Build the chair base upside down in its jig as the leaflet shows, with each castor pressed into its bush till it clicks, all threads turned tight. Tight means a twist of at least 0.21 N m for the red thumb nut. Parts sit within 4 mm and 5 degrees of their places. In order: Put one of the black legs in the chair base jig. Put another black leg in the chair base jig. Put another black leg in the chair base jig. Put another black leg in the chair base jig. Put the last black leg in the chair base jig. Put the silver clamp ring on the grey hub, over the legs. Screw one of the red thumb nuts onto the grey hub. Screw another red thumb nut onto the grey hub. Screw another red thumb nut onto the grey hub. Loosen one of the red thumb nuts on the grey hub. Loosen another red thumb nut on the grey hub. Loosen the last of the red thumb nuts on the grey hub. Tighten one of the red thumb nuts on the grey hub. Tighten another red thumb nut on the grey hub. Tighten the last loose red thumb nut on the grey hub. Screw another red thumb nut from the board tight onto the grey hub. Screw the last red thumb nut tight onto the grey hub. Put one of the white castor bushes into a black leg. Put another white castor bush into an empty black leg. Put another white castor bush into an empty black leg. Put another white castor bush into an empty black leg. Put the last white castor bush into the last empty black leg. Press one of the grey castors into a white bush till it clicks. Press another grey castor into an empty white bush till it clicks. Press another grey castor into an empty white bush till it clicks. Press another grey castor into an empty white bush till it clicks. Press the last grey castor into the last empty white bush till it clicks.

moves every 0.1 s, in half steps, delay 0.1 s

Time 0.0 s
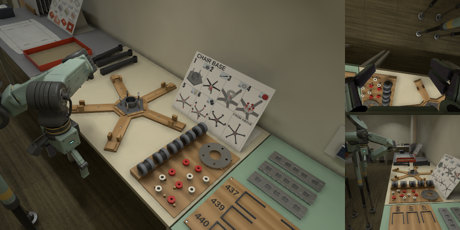C540 R430650372500600500421500561120e420619456

hold
B504501497
B516505490
B531510480
B545513472
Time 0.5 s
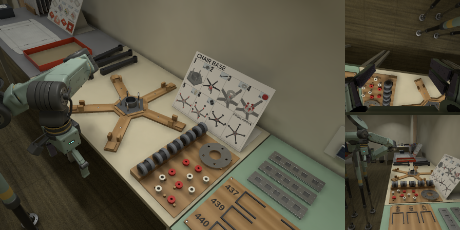C540 R430650373500600500422500562120e422619457

B554515467
B557516464
B554515466
B544513472
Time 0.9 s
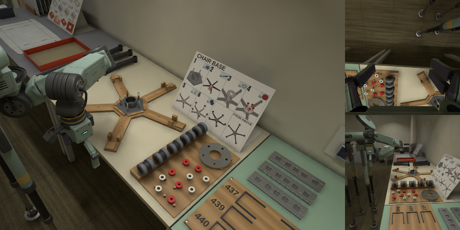C540 R437650383500600500428500569120e435618467

B531509480
B514505490
hold
hold
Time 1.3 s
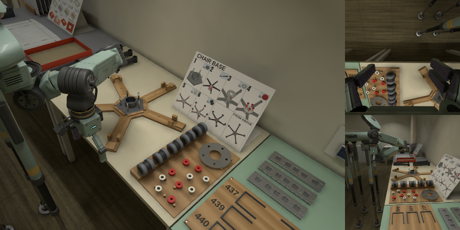C540 R441650387500600500431500573120e445619472

hold
hold
hold
R499500510500496500460
R501500526500490500460
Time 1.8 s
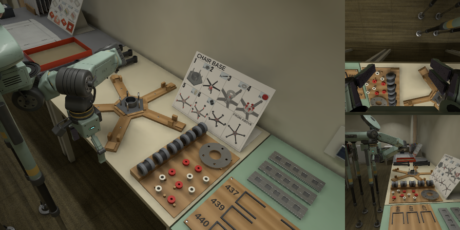C540 R441650386500600500431500573120e445619472

R501500558500476500460
R499500593500464500460
R496500619500452500460
R492500636500446502460
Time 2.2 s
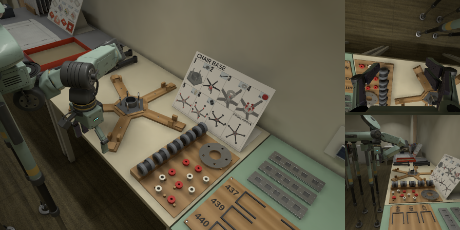C540 R441650397500600500421500561100e442618483

R488500636500444502460
R484500639502442502460
R477500633502442502464
R473502634502442502500
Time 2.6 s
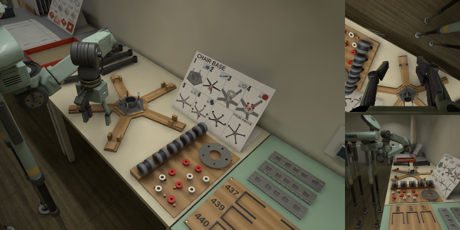C540 R438650425500600499403501526063e430619511

R469506630502442502500
R467510631502442502500e388532597
R462516625502444502500
R456524626502442502500
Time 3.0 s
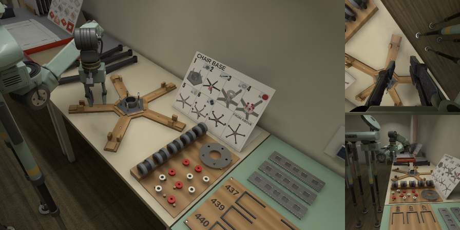C540 R432652452501600499401500485036e408624533

R451530620502442502500
R449536617502444502500e337532553
R447544613500446502500e319526535
R442548609500446502500e298508509
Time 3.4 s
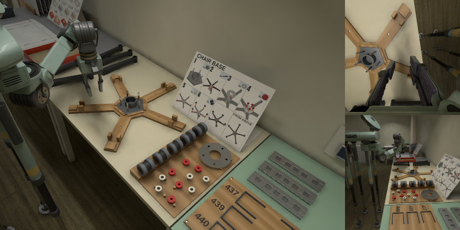C540 R423658477500600500415500447036e379633547

R438552610502444500500e280488477
R436550606502446500500e282466443
R428552605502444500500e300472420
R424554605502444500500e331492413
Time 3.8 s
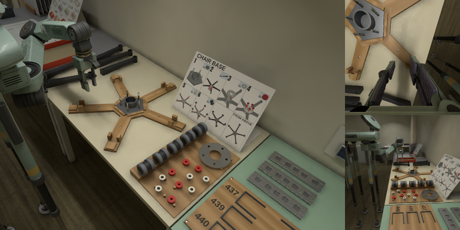C540 R412667496500600500438500422036e336632544

R419552604502444500500e364524421
R417550602500444500500e386532423
R409548601500442500500e395512407
R407544597502444502500e413506411
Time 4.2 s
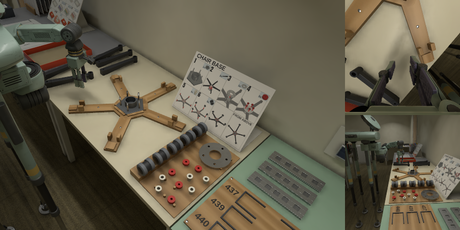C540 R394679520500600499478499402036e305635527

R401536598502442502500
R398528596502442502500
R399520588502446502500
R410514575502452502500
